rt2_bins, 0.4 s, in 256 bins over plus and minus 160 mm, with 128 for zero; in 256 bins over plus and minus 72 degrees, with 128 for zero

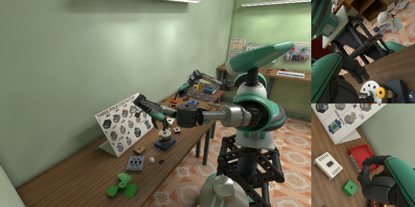R 492 -168 999, 0 -1 -100, 94 34 0, 0, tips 33 78 94, 29 110 121, 5 40 64, -10 37 58, -22 37 55. L 505 232 966, -3 -19 -98, 99 15 -6, 30, tips 15 -24 125, 23 -69 126, 7 -69 125, -10 -40 66, -21 -39 60. Base. Camera 112 1028 1578, 42 -79 -44, -89 -45 -4

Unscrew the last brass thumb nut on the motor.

0 128 128 128 128 128 128 255 128 128 128 128 128 128 128 128 128 128 128 128 128 128 128 129 128 113 128 128 128 174 128 128 128 128 128 128 128 128 128 128 128 128 128 128 128 128 128 128
